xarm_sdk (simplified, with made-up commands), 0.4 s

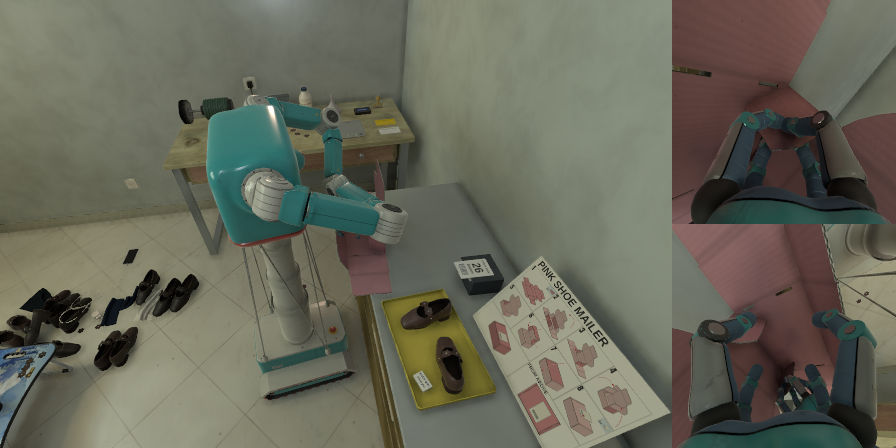R 302 -67 941, 21 1 -98, -13 99 -1, 80, tips 0 -47 124, 47 0 123, 0 47 123, -47 0 123. L 412 76 880, 65 -12 -75, 43 88 23, 1, tips 0 5 117, 8 0 119, 0 -10 121, -10 0 120. Base. Camera 53 -998 1842, 14 73 -67, 97 -25 -6
right.set_servo_cartesian([301.7, -67.1, 940.6, -179.1, 12.0, -172.4])
right.set_gripper_position(540)
right.move_thumb(0.0, -46.7, 123.5)
right.move_index(46.9, 0.0, 123.0)
right.move_middle(0.0, 46.8, 123.0)
right.move_ring(-46.6, 0.0, 123.2)
left.set_servo_cartesian([411.7, 76.2, 879.8, 163.4, 38.2, 143.7])
left.set_gripper_position(6)
left.move_thumb(0.0, 4.7, 116.5)
left.move_index(7.8, 0.0, 119.4)
left.move_middle(0.0, -9.6, 121.4)
left.move_ring(-9.8, 0.0, 120.5)
base.move(0.0, 0.0, 0.0)

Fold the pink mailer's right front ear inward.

right.set_servo_cartesian([211.1, -84.2, 928.3, -177.8, 11.4, -176.7])
right.set_gripper_position(539)
right.move_thumb(0.0, -46.3, 123.0)
right.move_index(47.1, 0.0, 123.6)
right.move_middle(0.0, 47.1, 123.6)
right.move_ring(-46.9, 0.0, 123.2)
left.set_servo_cartesian([409.6, 76.7, 870.6, 164.9, 37.9, 144.5])
left.set_gripper_position(0)
left.move_thumb(0.0, -14.2, 101.0)
left.move_index(-26.6, 0.0, 84.2)
left.move_middle(0.0, 26.2, 84.0)
left.move_ring(26.2, 0.0, 83.4)
base.move(0.1, 0.0, 0.0)
